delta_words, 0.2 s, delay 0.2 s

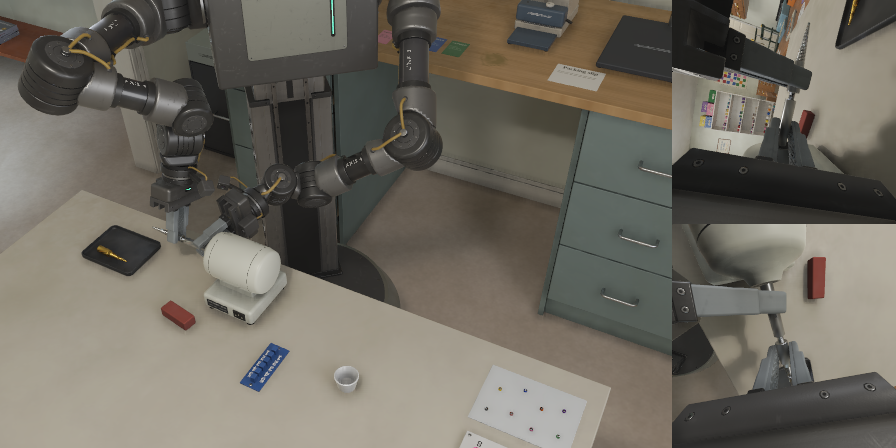R -352 977 1106, -15 95 -28, -47 -31 -82, 15. L -297 981 1074, -69 17 -70, 9 98 15, 14. Base. Camera 1876, -2 66 76, 100 3 0

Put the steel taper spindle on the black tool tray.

R left 2 away 1 tipaway 0 close 15 L up 1 tipaway 0 close 13 B500500500
